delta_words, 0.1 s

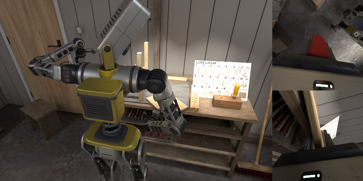R 163 839 1057, 57 0 82, 0 -100 0, 38. L -388 544 1143, 0 100 0, 26 0 -97, 42. Base. Camera 1620, -2 53 85, 100 4 0

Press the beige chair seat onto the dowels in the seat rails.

R left 12 away 18 cw 8 L up 1 close 10
